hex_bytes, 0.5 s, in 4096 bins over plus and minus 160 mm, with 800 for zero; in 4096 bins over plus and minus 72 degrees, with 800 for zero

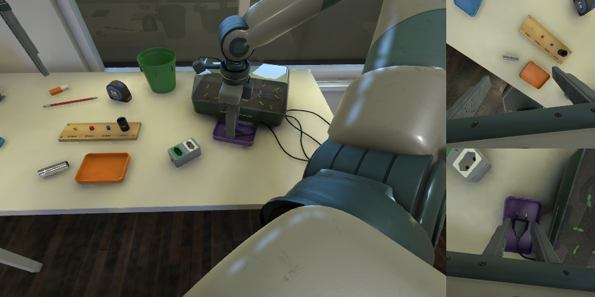R 28 464 465, 0 100 0, 23 0 97, 42. L -417 242 362, 0 100 0, 69 0 73, 128. Camera 494, 0 77 64, 100 0 0

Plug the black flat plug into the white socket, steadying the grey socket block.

802804847800800800AC3800800800800800800000
